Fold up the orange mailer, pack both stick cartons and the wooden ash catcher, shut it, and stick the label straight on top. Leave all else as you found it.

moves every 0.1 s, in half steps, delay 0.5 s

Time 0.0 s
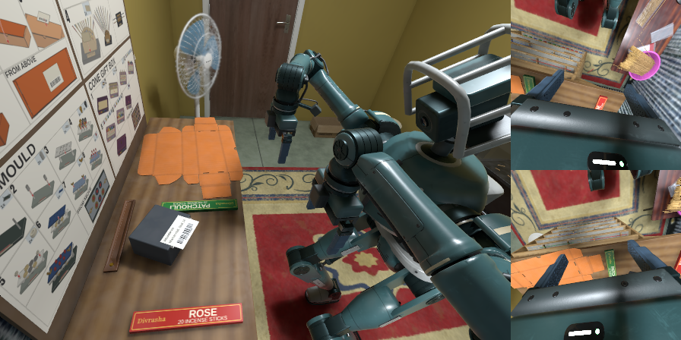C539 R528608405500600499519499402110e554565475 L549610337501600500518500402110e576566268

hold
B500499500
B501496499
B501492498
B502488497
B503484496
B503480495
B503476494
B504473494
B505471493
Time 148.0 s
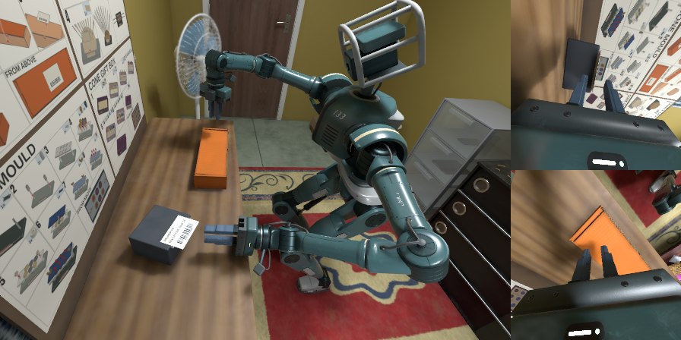C539 R475626476500600500589500455020e521588534 L483640351400500500500400500031e596604320

L472500481
L473500482
L483500489
hold
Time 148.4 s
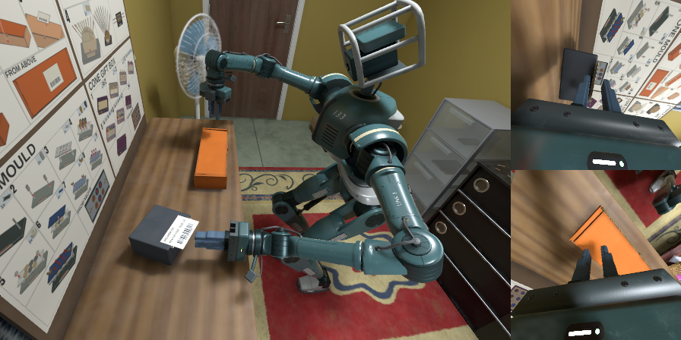C539 R475626476500600500589500455020e521588534 L477640346400500500500400500022e593605320

hold
L500500500501500498482
hold
L500500500500500500500
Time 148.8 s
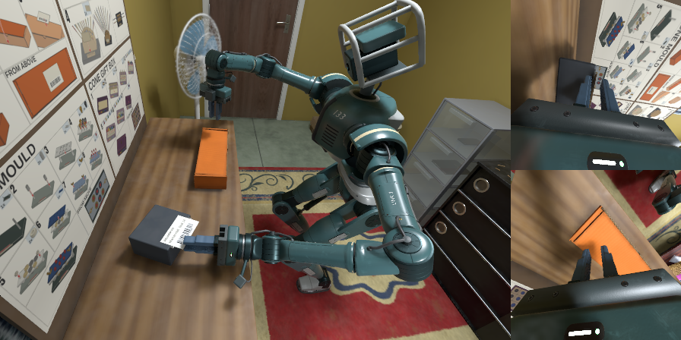C539 R475626476500600500589500455020e521588534 L471640342400500500500400500018e588605321

hold
L500498500497500500500
L500496500484500501500
L502494501469498501500
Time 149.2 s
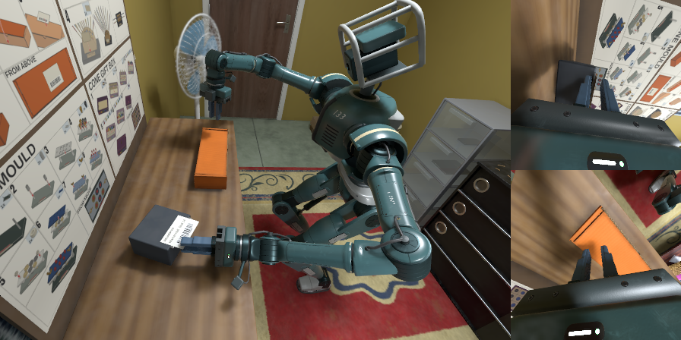C539 R475626476500600500589500455020e521588534 L470640342400500500500400500017e588605321

L502492501462498501500
L502492501462498501500
L502492501462498501500
L500492503460496502500
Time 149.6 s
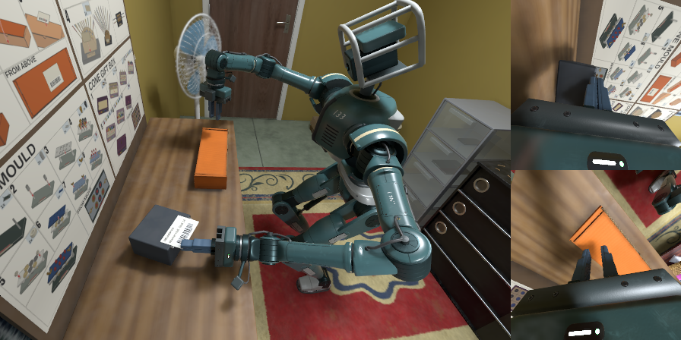C539 R475626476500600500589500455020e521588534 L470640341400500500500400501000e588605321

L502494504460496502500
L502494504463496502500
L502494504463496502500
L502494504460494502500
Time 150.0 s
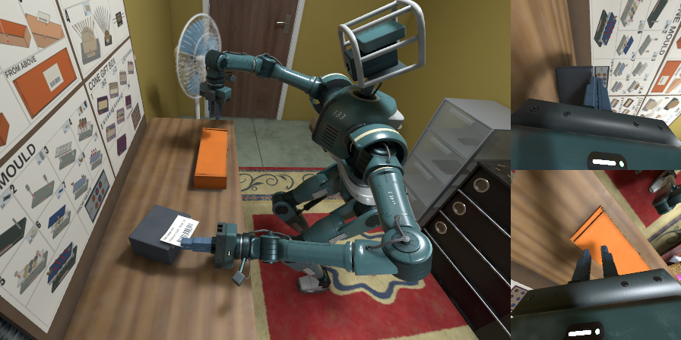C539 R475626476500600500589500455020e521588534 L470639342400499499500403525000e588605321

L502496504460494502500e493496500
L503494502465494503500
L507490500478496503500
L511486498
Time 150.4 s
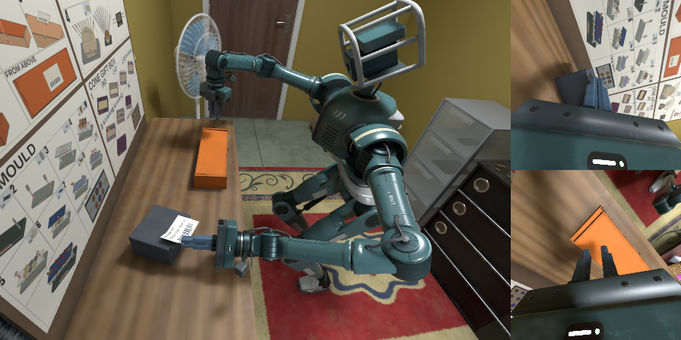C539 R475626476500600500589500455020e521588534 L470637342400497497501414551000e588605321

L512486497
hold
hold
hold
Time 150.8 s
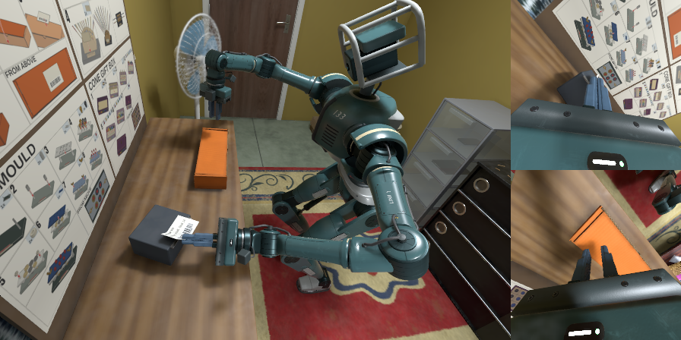C539 R475626476500600500589500455020e521588534 L470636343400493494500432573000e586604321

L499498502
hold
L498498499508502499500
L501496496527504498500
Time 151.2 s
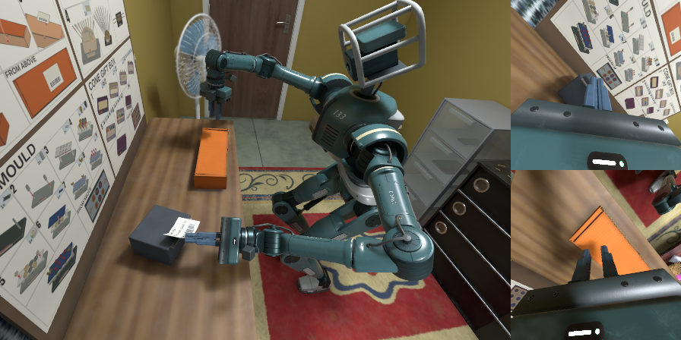C539 R475626476500600500589500455020e521588534 L472634343401492493500435576000e588604321

L502492494540506498500
L504492495544506498500
L504492495544506498500
L504494495544506498500
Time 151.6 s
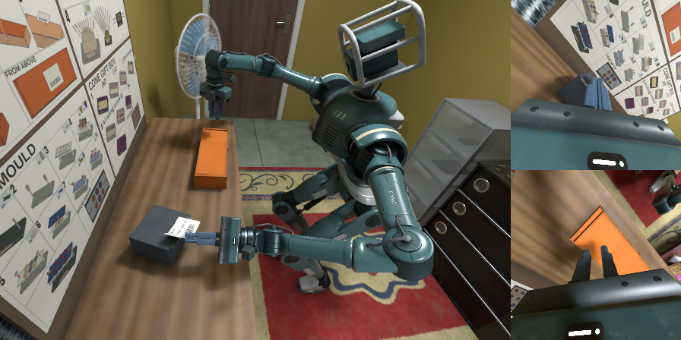C539 R475626476500600500589500455020e521588534 L472634343401492493500434575000e588604321

L507492498544506496500
L510490503543504493500
R498500496499486502500 L516486512540502488500
R494502491499460502500 L526484525538498483500
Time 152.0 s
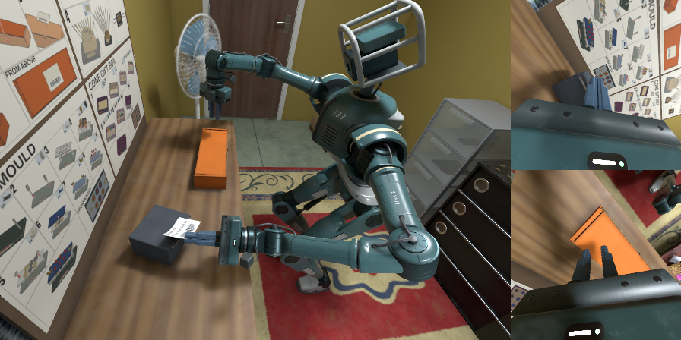C539 R475626476500600500589500455020e521588534 L472633342400495495501418557000e591604320

R494502485502442501497 L530484540534498478500
R495504484502436501500 L529486555530496477500
R495504484502436501500 L518494572520494480500
R494504485502438501500 L506502590511490483500
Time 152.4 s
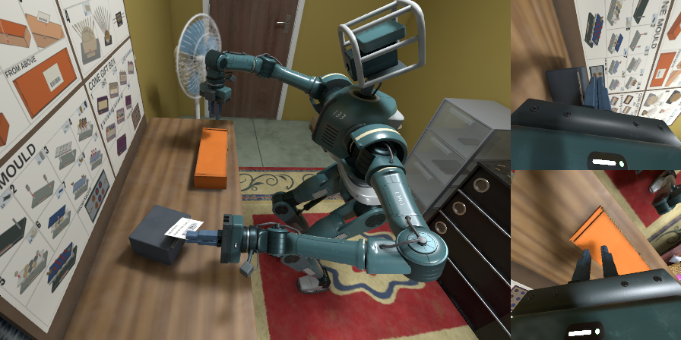C539 R475626476500600500589500455020e521588534 L474631342400500498499404528000e595604320

R492504484502438501500e498496483 L500506603504490485500e418488505
R493504482502436501500 L498508604501488486500e399482514
R495502484502436501497 L500504603501488486500e385480525
R495504484502436501500 L498506604499488484500e375476538
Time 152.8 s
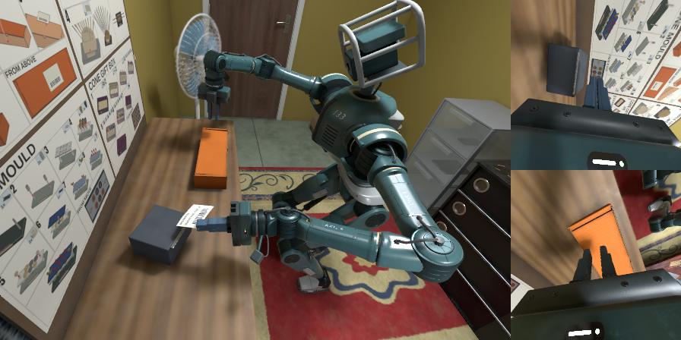C539 R474626474500600500599500490017e520589531 L479628349401515498485401504000e600603320

R492504484499436502500 L497504606501488486500
R492506484499436502500 L498506604501488486500
R494502485502438501497 L498506604501488486500
R495502484502436501500 L498504604501488486500
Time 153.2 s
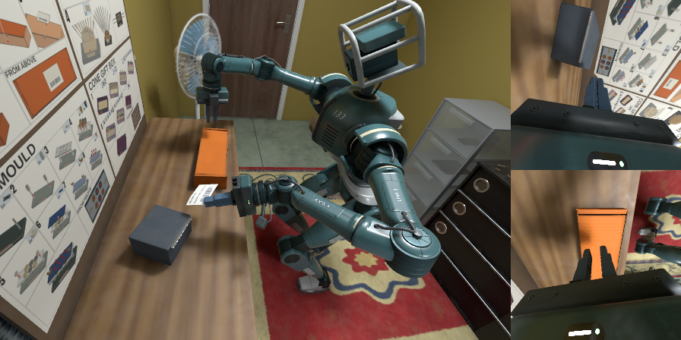C539 R473627470500600500594500535017e520589527 L481628370404527492473404498000e585600321

R495504484502436501500 L499504607501488486500e395486601
R495504484502436501500 L500506606501488486500e408484611
R494504485500438503500 L498506604501488486500
R493504482499436502500 L498506604501488486500
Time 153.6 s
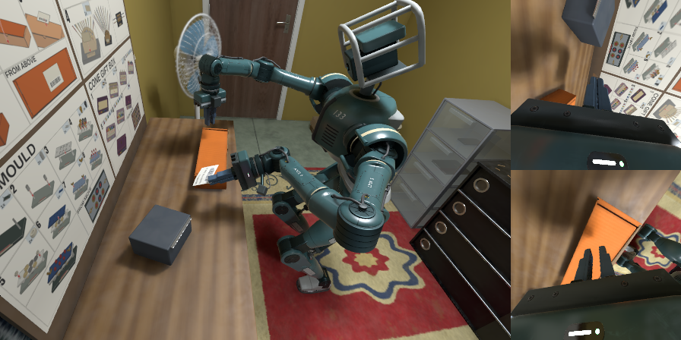C539 R471628467500600499568500574014e519589524 L481630392408537484463407496000e559596332

R494502488500450500503 L500506606501490486500
R498500493 L500506606501490486500e460484618
R498500499502494501495 L500504583500492487500e476472597
L500498540e492480547
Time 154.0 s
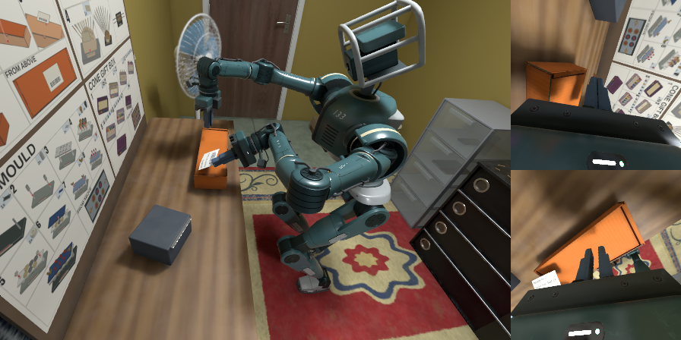C539 R470629463500600500527500596011e518590519 L481631414415546476454411492000e537593353

Re502496504 L500500507501500498500
R501500498
L500500500
hold
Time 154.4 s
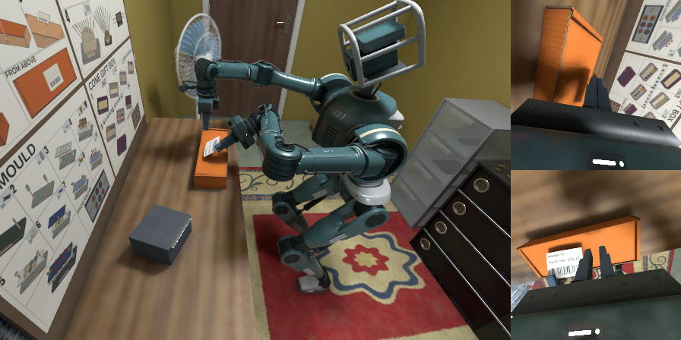C539 R469629461501600500494500600014e518590516 L481632436423555469446417488000e526593378

hold
R508522473 L500510500
R516544447 L500520500
R517554438 L500526500
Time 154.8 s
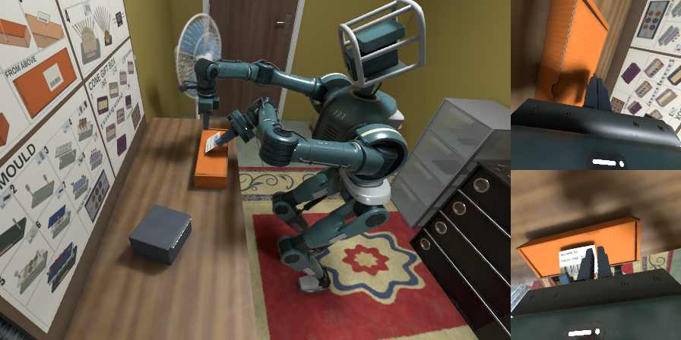C539 R469629461500600500493500600008e518590516 L481632441425557468444418487000e525590384

R513548450 L500526500
R509540469 L500526500
R504530485 L500524500
R502526497 L500514500
